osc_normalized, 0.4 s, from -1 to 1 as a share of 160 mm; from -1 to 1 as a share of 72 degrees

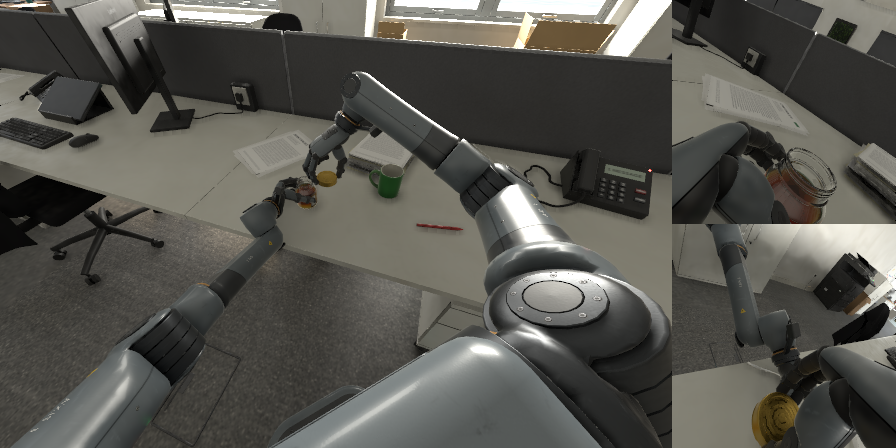R 618 -246 896, -1 0 -100, 17 99 -1, 50, tips 16 12 124, 26 79 125, 6 79 124, -13 42 57. L 716 -204 781, 10 -90 -41, -99 -11 -1, 78, tips 17 4 124, 28 -91 125, 6 -91 124, -17 -91 121. Camera 121 -34 1303, 60 -29 -75, -44 -90 0

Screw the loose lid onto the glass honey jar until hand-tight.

[0.478, 0.188, -0.002, -0.002, -0.001, -0.088, 0.26, 0.000, 0.000, 0.000, 0.000, 0.000, 0.000, 0.000, 0.000, 0.000, 0.000, 0.000, 0.000, 0.000, 0.000, 0.000, 0.000, 0.000, 0.000, -0.49, 0.000, 0.000, 0.000, -0.003, 0.033, -0.001, 0.000, 0.037, 0.000, 0.003, 0.037, 0.000]
